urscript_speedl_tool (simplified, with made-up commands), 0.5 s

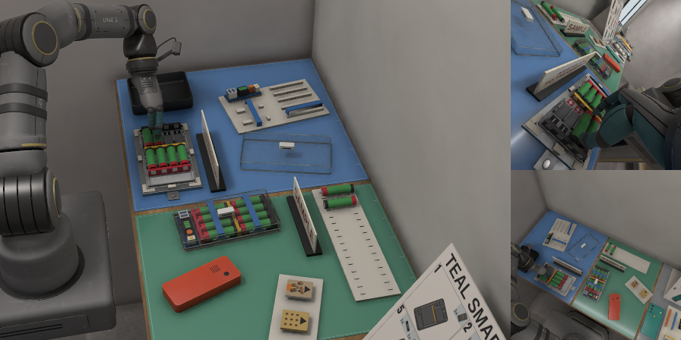R -196 996 1273, 0 100 0, 21 0 -98, 23, tips 13 14 104, 13 63 105, 5 36 61. Base. Camera 1043, 1 66 75, 100 -1 0

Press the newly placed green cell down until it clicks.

speedl(in_tool([0.001, -0.001, 0.003, 0.00, 0.00, 0.00]), a=5)
rq_move(170)
set_thumb([0.000, 0.000, 0.000])
set_index([0.000, 0.003, 0.000])
set_middle([0.002, 0.000, 0.000])
set_base([0.000, 0.000, 0.000])
